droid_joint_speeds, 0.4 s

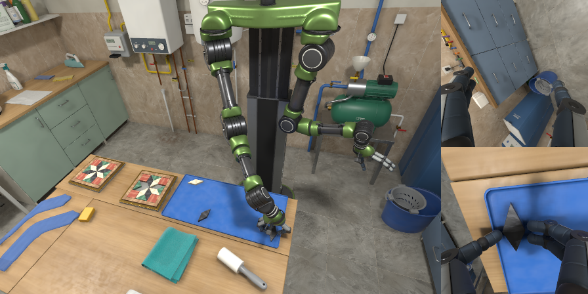R joints -31 38 39 39 -60 108, 586 157 864, 0 0 -100, -2 -100 0, 37, tips 0 -27 129, 12 27 131, -12 27 131. L joints 75 -18 124 -12 -100 -16, 156 585 951, 17 68 -71, -48 -58 -66, 126, tips 0 75 145, 12 -74 147, -12 -74 147. Torso joints 728. Base. Camera 1182 211 1874, -70 -30 -65, -32 94 -9

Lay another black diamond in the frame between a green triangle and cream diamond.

[0.00, 0.00, 0.00, 0.00, 0.00, 0.00, 0.80, 0.000, 0.013, 0.003, 0.000, -0.013, 0.000, 0.000, -0.015, 0.000, 0.00, 0.00, 0.00, 0.00, 0.00, 0.00, 0.00, 0.000, 0.000, 0.000, 0.000, 0.000, 0.000, 0.000, 0.000, 0.000, 0.000, 0.000, 0.000, 0.000]
